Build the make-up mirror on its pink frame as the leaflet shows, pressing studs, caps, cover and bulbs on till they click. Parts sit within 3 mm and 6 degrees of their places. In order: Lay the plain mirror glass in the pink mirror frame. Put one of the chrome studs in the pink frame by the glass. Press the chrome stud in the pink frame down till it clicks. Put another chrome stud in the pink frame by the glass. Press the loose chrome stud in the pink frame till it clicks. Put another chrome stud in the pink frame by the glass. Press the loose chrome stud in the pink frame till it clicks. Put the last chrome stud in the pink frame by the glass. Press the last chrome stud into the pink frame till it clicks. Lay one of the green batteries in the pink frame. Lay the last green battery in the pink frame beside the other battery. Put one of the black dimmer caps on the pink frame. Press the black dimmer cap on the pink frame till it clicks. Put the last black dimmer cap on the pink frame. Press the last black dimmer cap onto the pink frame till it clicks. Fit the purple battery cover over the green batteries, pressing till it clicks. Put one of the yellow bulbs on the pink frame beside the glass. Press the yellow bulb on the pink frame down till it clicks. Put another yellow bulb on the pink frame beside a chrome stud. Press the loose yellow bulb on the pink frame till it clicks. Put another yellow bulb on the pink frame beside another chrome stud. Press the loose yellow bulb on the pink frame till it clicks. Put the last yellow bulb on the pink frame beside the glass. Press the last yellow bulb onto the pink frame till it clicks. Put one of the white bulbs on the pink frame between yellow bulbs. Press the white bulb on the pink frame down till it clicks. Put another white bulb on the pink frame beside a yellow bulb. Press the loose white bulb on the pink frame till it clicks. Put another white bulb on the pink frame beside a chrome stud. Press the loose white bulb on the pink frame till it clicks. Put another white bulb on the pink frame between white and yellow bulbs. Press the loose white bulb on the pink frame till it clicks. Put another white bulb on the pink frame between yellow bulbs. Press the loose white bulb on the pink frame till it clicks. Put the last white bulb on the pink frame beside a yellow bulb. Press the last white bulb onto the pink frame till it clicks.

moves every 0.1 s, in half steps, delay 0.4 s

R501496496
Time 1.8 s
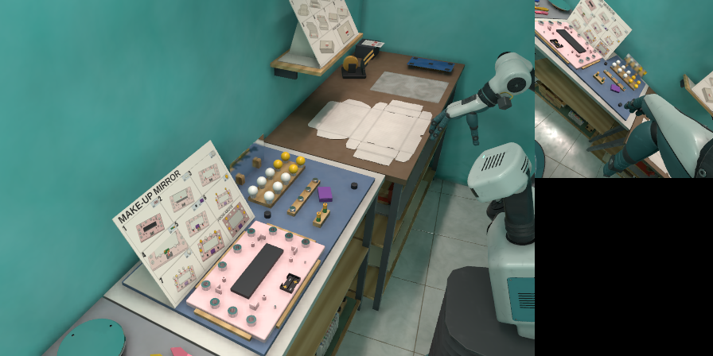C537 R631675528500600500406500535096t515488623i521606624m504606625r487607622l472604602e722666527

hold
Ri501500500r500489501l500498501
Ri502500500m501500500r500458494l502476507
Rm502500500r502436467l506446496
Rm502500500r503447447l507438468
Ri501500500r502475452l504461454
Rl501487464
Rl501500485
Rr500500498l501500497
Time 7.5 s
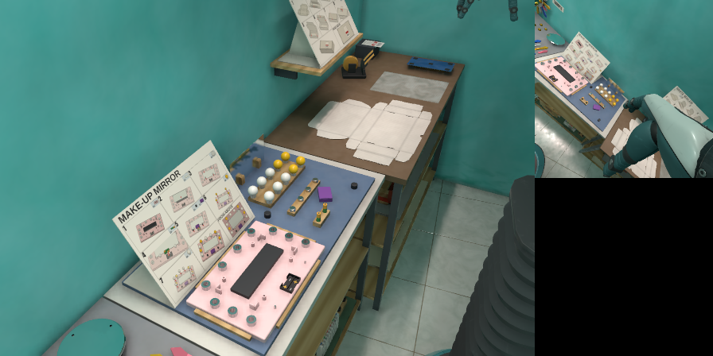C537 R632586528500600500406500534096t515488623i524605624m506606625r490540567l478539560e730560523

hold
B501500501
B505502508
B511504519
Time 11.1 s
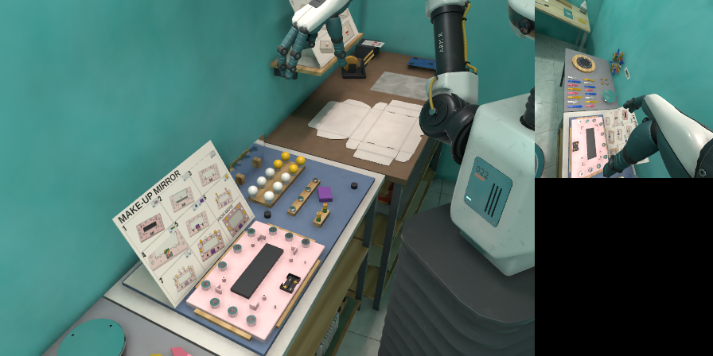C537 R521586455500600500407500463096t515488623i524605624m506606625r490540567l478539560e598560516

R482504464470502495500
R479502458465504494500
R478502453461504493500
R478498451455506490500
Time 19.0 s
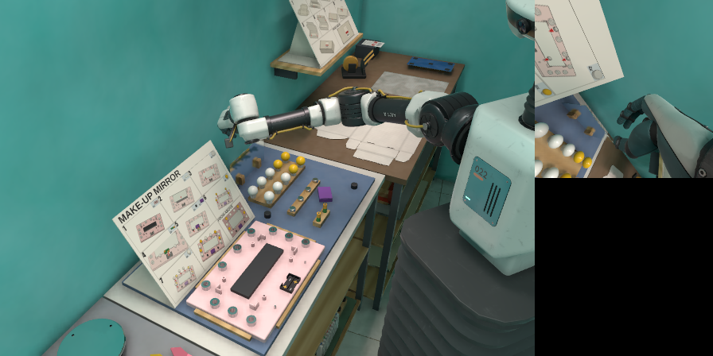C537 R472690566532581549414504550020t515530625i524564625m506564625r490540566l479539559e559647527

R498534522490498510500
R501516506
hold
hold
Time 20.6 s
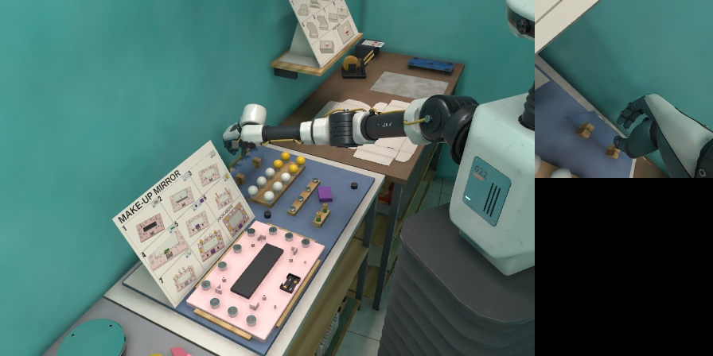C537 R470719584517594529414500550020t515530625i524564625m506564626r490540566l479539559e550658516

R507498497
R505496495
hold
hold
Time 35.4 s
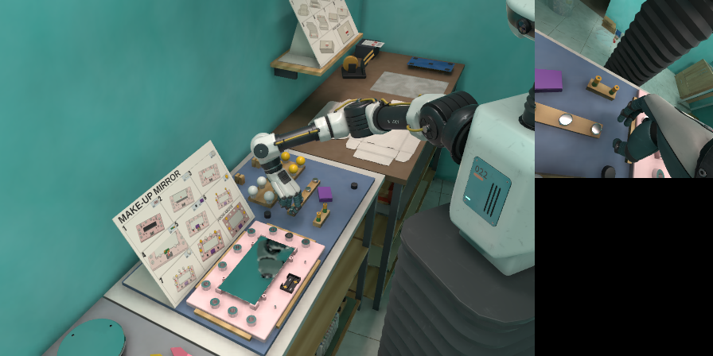C537 R511736531495600504571506430030t515525624i524569626m506569625r490540566l478539559e564655525

hold
hold
hold
hold
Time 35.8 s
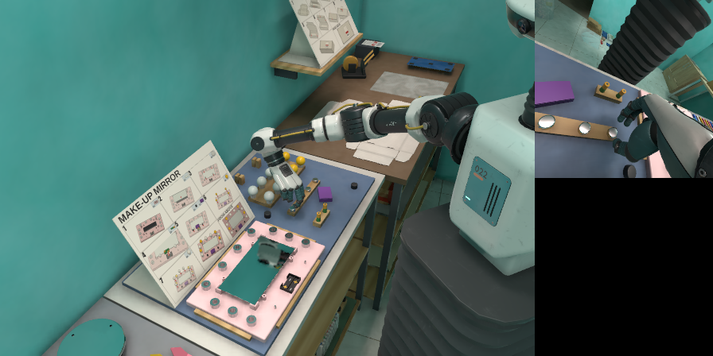C537 R514737538500600499564499423030t515525624i524569626m506569625r490540566l478539559e561657523

R503494496
R505492495
hold
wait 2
R503508496
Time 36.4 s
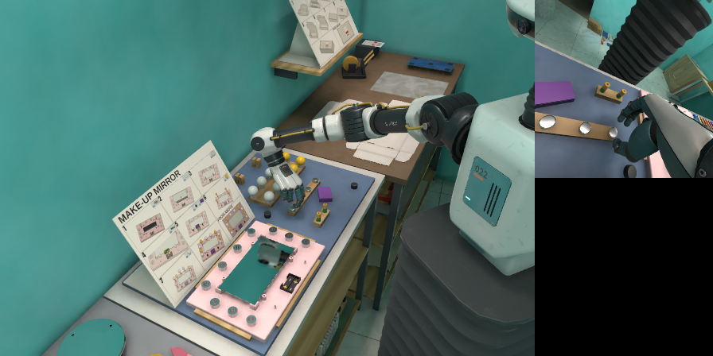C537 R514737538500600500564500423030t515525624i524569626m506569625r490540566l478539559e561657523

R505522497500498500500
R503528496
R503526496
R503520496
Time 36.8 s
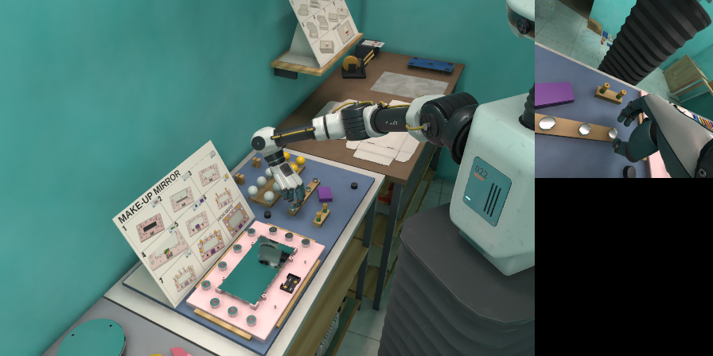C537 R515736538500600500564500423030t515525624i524569626m506569625r490540566l478539559e562656524

R503512494
hold
R503498496t500503501i500494500m500495500
hold
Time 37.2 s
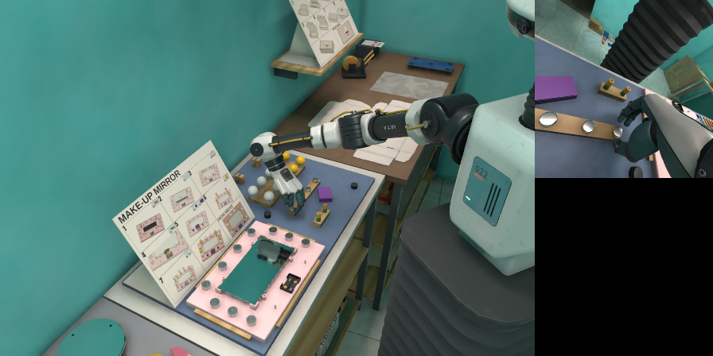C537 R515742538500600500565499424030t515525624i524569626m506569625r490540566l478539559e559662519

R505496497500502500500t500504501i500494500m500495500
Rt500505500i500494500m500494500
R502496498t500506500i500494500m500493500
Rt500506499i500494499m500493499
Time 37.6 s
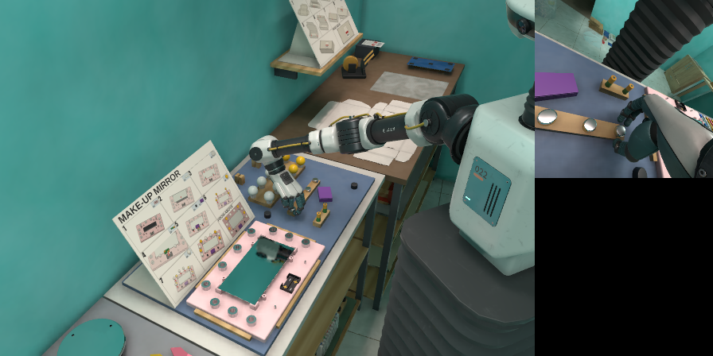C537 R515745538500600500565500424029t515525624i524569626m506569625r490540566l478539559e557663517

Rt500503499i499498499m500496498
Rt501507498i499496499m499494497r500500499l501500499
R500486498t502512496i498494498m499492496r500500497l501500497
R499466494t502513496i498493497m499490496
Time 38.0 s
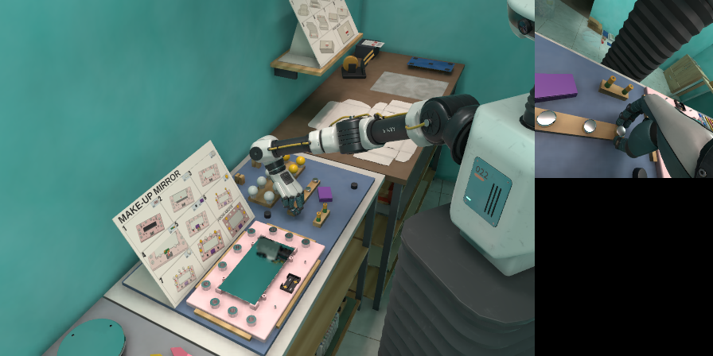C537 R515744538501600499564499423018t515530625i524560626m507566627r490540566l478539559e557663517

R491454470502504500500t502513496i498492497m500492497r500500497
R480462429500508498500t502508498i499493498m500498500r500500497l500500498
R471470399501510496500l500500498
R467474389501510496500t502509498r500500497l500501498
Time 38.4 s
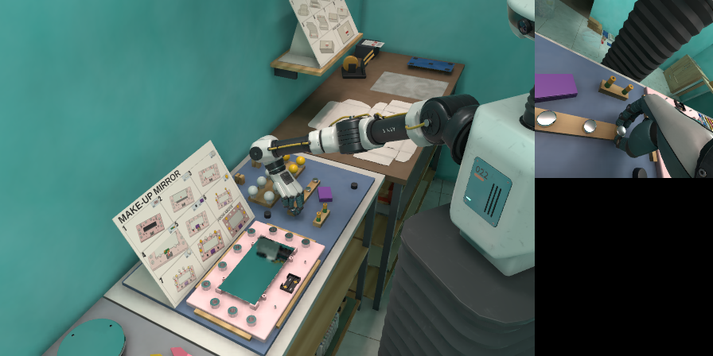C537 R515744538501600499564499423016t514532624i524560626m506565626r490540565l479539558e558663517

R467476389500510498500i498492498m500497499r500500497l501501498
R469478389498510500500t502511497i498492497m500496498l500501498
R471478391498512500500t502510497m500497498r500501498l500501498
R471482389498512500500t502509497i499493497m500498499r500501498l500501498
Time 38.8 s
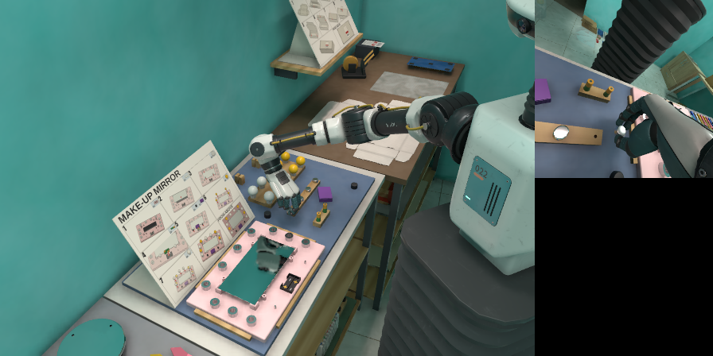C537 R511737526502600500561499421014t514532624i524560626m506562625r490540561l479540555e562658523

R473486390500512500500i499494498
R473488388500510500500r499501499l500501499
R475490388500510502500t503509498
R478494386500512502500
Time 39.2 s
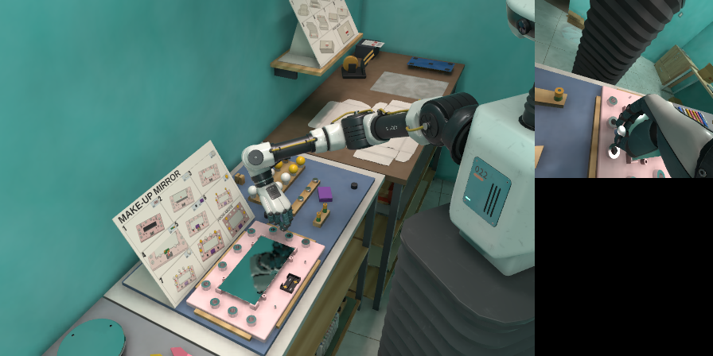C537 R504733503503600500555499416013t514532624i524559626m506561624r490540558l479541553e562662520

R478498386500514502500i498493498r500502499
R480502387500514502500
R482508393499512504500
R484512406499512504500
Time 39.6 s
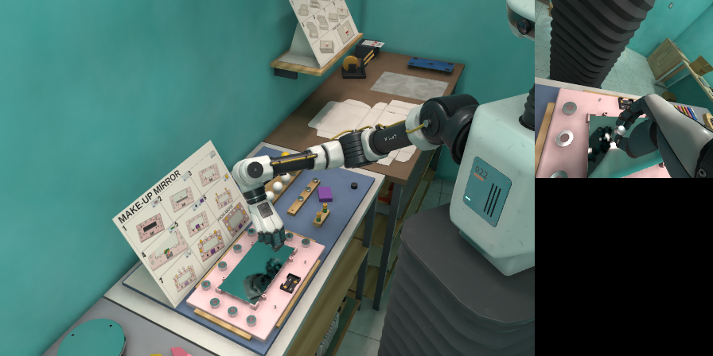C537 R498731480503600500548499412014t514532624i524560626m506561625r490541557l478542551e559673510

R489514425500510502500
R493512446502508502500
R497508469
R498502487
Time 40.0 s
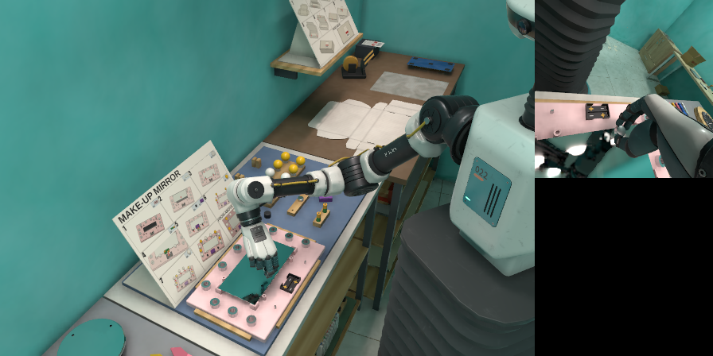C537 R494732457502600500540499408014t515532624i524560626m506561625r490543556l478542551e557684493

R500500498
hold
hold
hold
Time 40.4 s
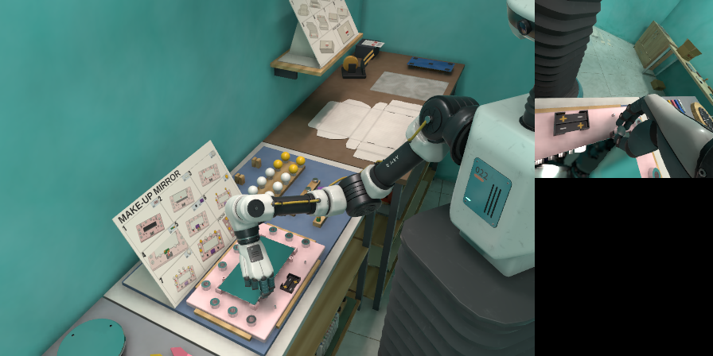C537 R491735445500600500534500406014t515532624i524560626m506561625r490543556l478542551e557688482

hold
R502498498
hold
R502500500
hold
Rt501509498m500499500
hold
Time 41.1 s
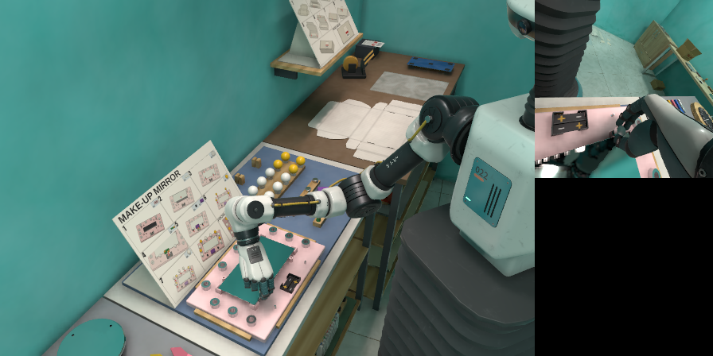C537 R491735445500600500534500406014t515532624i524560626m506561625r490543556l478542551e557689482

hold
R502498498
R505500497
R505502497
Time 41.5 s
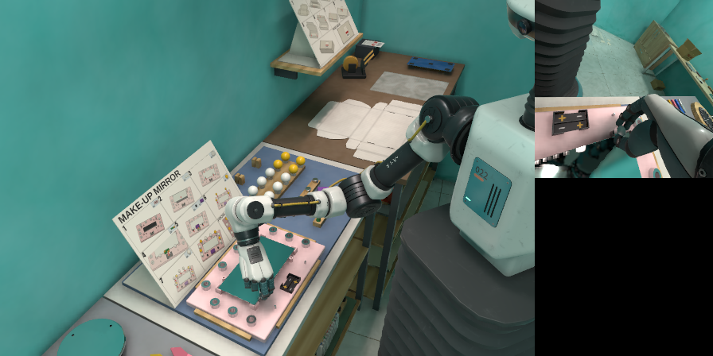C537 R491736445500600500534500406014t515532624i524560626m506561625r490543556l478542551e557689482

R505504497
R502504498
R502506498
R500506498
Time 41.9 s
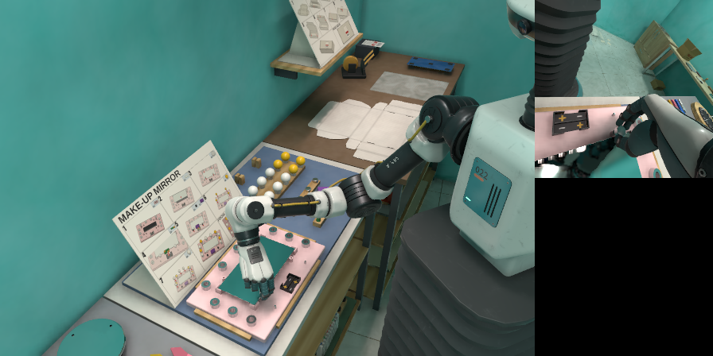C537 R491736445500600500534500406014t514532624i524560626m506562625r490543556l478542551e557689482

R500506498
hold
R502500498
hold
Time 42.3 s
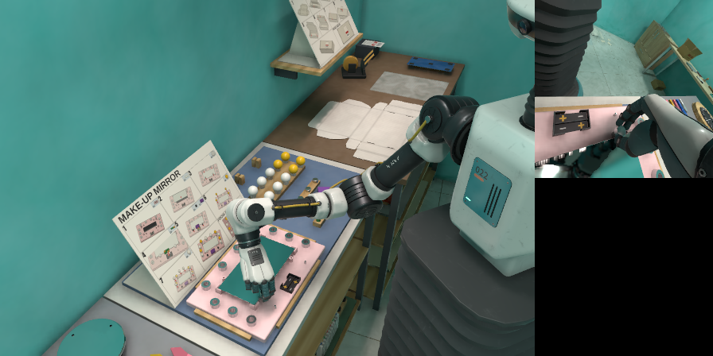C537 R492738445500600500534500406014t514532624i524560626m506562625r490543556l478542551e557689481

hold
hold
Rt501504499i499496499m500499500
R502496498500498500500t500501500i500501500m500501500
R502496498500500500500t500498500i500502500m500502500
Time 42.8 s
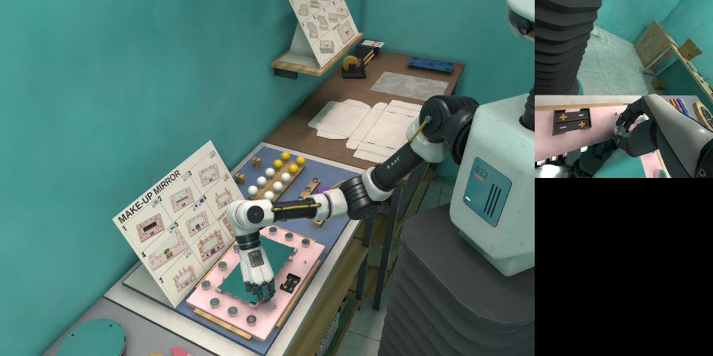C537 R492739445500600500534500406014t514532625i524560626m506562625r490543556l478542551e557689481

R500494498t500496500i500504500m500505500
R500486498t500495500i500508500m500506500r500499502l500499501
R502478498t501496499i500506499m500503500r500497503l501498505
R504480491t501499499r500499505l500499503
R505488483t501500500r500499503l501498505
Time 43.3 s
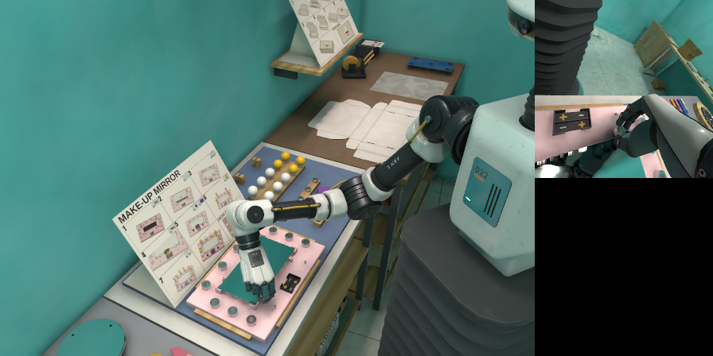C537 R492739445500600500535500406016t514530625i524561626m506562625r490543556l478542551e557689481

R507494473r500500502l500499504
R507498471i500499500r500501504
R506502479t500501500r500500504
R504504491l501500501
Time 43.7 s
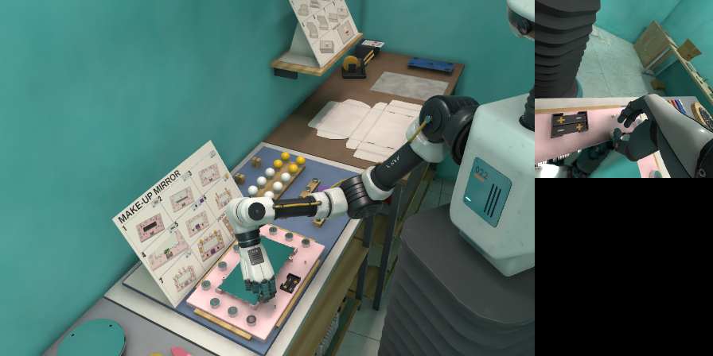C537 R492736444500600500534500406026t515526624i524567625m506567625r490541560l478541555e557689481

R502508498l501500501
R504512501r500499501
R504520501r500499501
R506524499t500499500
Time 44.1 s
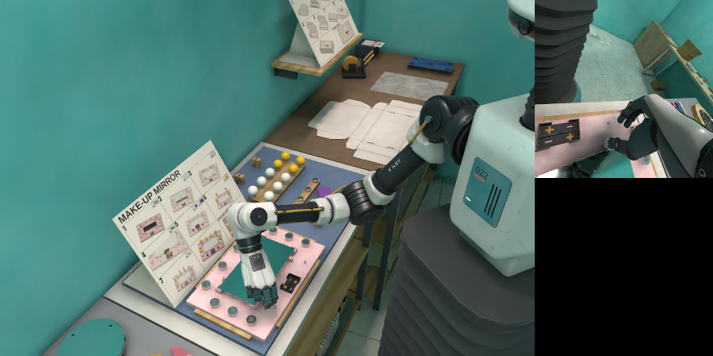C537 R493736439500600500534500406025t515526625i524567625m506567625r490541564l478539558e558691477

R506524499r500500501
hold
Rt500499501
R504522499
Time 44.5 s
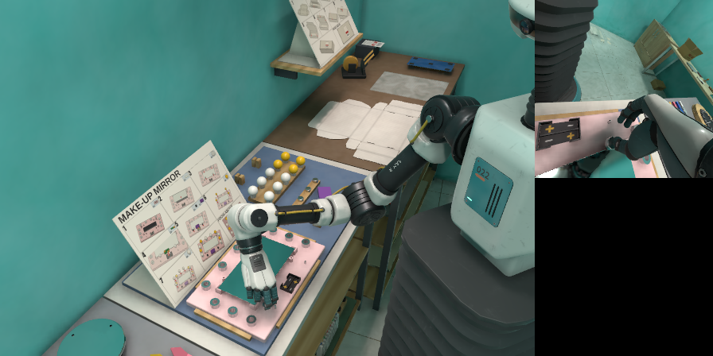C537 R493737440499600501534501406024t515528624i524566625m506567625r490540565l479539559e558691476

Rt500498502
R506510499
R506490501
R508478524497502495500t501495501i500502500m500502500
R512472561494506497500t501497500
R518478591496508497500t500499499
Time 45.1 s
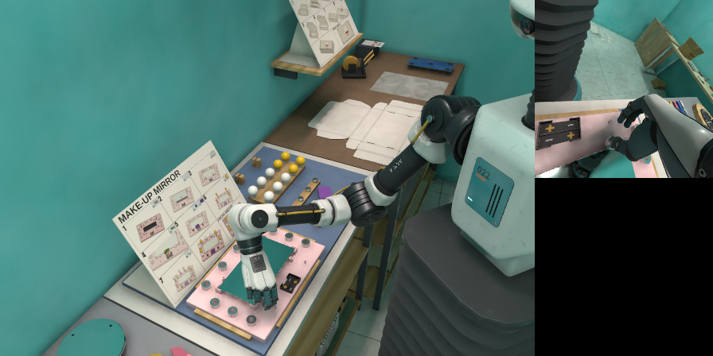C537 R493737440499600502534502406024t515528623i524566625m506567625r490540566l479539559e558691476

R522488607496508497500
R521494609497508495500
R520500607499508496500
R518502607500508498500
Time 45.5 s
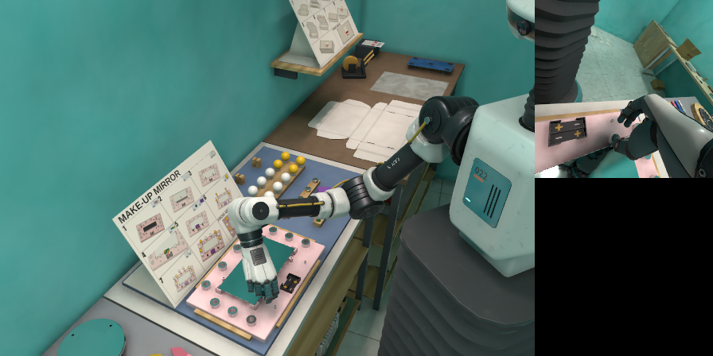C537 R494734445501600500533500405029t515524625i524568625m506568625r490540566l479539559e559689485

R520504607500508498500
R522502605498508498500
R522502605498508498500
R524504608500508498500
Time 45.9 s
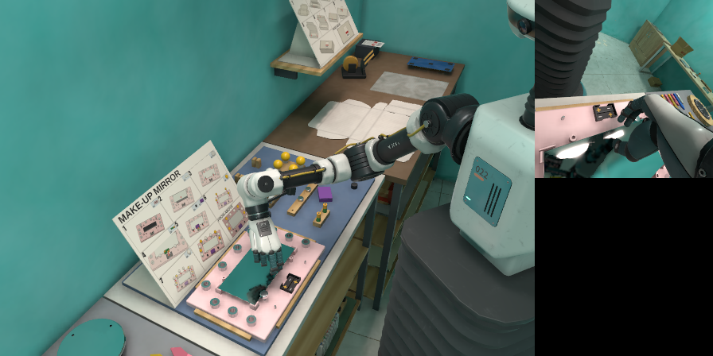C537 R498733468503600498527497404029t515525624i524568625m506569625r490540566l479539559e563676508

R526504606500508498500
R528504605502508500500
R528504605502508500500
R532504605502510500500
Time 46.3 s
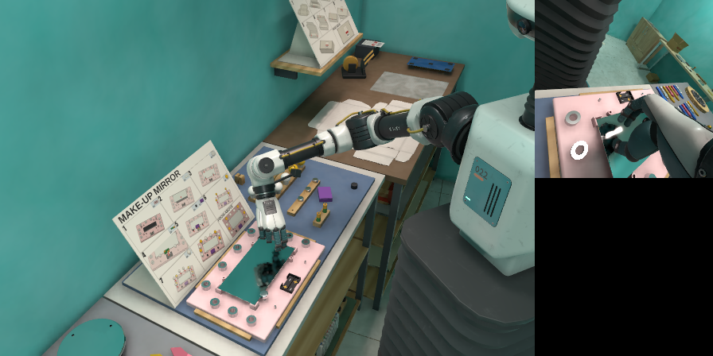C537 R502734488504600497522496402029t515525624i524568625m506569625r490540566l479539559e566660523

R537502602502510500500
R539502602502510502500
R541500601502512502500
R542498593504512503500
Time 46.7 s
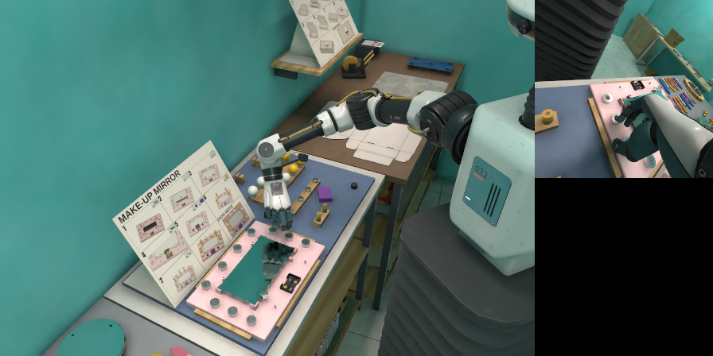C537 R507736510505600498516497401029t515525624i524568625m506569625r490540566l479539559e567649530

R541496580504510503500
R534494563504508503500
R525494541504506503500
R517494521
